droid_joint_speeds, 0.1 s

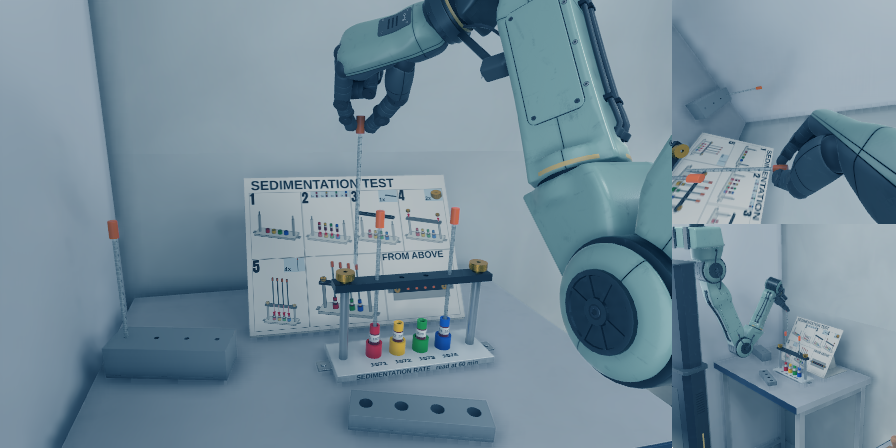R joints 11 14 135 34 -95 -68, 608 13 369, 65 -17 -74, 40 90 15, 1, tips 19 41 148, 22 67 150, 8 54 76, -14 48 69. Torso joints 789. Base. Camera 57 292 394, 88 -39 -27, -40 -92 2

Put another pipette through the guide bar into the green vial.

[0.33, -0.09, 0.32, -0.22, -0.16, 0.28, 1.00, 0.000, 0.000, 0.000, 0.000, 0.000, 0.000, 0.000, 0.000, 0.000, 0.000, 0.000, 0.000, 0.000, 0.000, 0.000, 0.00]
